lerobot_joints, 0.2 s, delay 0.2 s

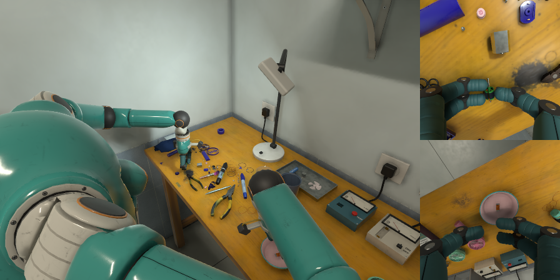R joints 62 75 -55 128 63 -80 0, 423 -252 113, 26 -1 -97, 36 93 9, 16, tips 0 -17 129, 12 16 131, -12 16 131. L joints 45 56 -38 96 62 -89 89, 455 311 -4, -2 1 -100, -63 -78 1, 10, tips 0 15 126, 12 -11 127, -12 -13 127. Torso joints 455. Camera 81 -499 690, 45 71 -54, 83 -56 -5
{"right_j1.pos": 61.6, "right_j2.pos": 74.8, "right_j3.pos": -55.4, "right_j4.pos": 128.3, "right_j5.pos": 63.3, "right_j6.pos": -80.0, "right_j7.pos": 0.4, "right_grip.pos": 13, "right_thumb_x.pos": 0.0, "right_thumb_y.pos": -17.0, "right_thumb_z.pos": 129.3, "right_index_x.pos": 11.5, "right_index_y.pos": 16.2, "right_index_z.pos": 130.5, "right_middle_x.pos": -11.5, "right_middle_y.pos": 16.5, "right_middle_z.pos": 130.7, "left_j1.pos": 45.1, "left_j2.pos": 56.4, "left_j3.pos": -38.2, "left_j4.pos": 95.7, "left_j5.pos": 62.1, "left_j6.pos": -88.5, "left_j7.pos": 89.0, "left_grip.pos": 8, "left_thumb_x.pos": 0.0, "left_thumb_y.pos": 14.7, "left_thumb_z.pos": 126.2, "left_index_x.pos": 11.5, "left_index_y.pos": -11.2, "left_index_z.pos": 126.8, "left_middle_x.pos": -11.5, "left_middle_y.pos": -13.3, "left_middle_z.pos": 127.2, "t1.pos": 454.9}

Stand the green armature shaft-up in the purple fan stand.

{"right_j1.pos": 61.6, "right_j2.pos": 74.9, "right_j3.pos": -55.4, "right_j4.pos": 128.3, "right_j5.pos": 63.3, "right_j6.pos": -80.0, "right_j7.pos": 0.4, "right_grip.pos": 13, "right_thumb_x.pos": 0.0, "right_thumb_y.pos": -17.8, "right_thumb_z.pos": 129.8, "right_index_x.pos": 11.5, "right_index_y.pos": 15.9, "right_index_z.pos": 130.4, "right_middle_x.pos": -11.5, "right_middle_y.pos": 16.6, "right_middle_z.pos": 130.6, "left_j1.pos": 45.3, "left_j2.pos": 57.4, "left_j3.pos": -37.3, "left_j4.pos": 97.4, "left_j5.pos": 63.2, "left_j6.pos": -90.0, "left_j7.pos": 89.7, "left_grip.pos": 13, "left_thumb_x.pos": 0.0, "left_thumb_y.pos": 17.7, "left_thumb_z.pos": 128.2, "left_index_x.pos": 11.5, "left_index_y.pos": -15.5, "left_index_z.pos": 128.9, "left_middle_x.pos": -11.5, "left_middle_y.pos": -17.5, "left_middle_z.pos": 129.4, "t1.pos": 454.8}
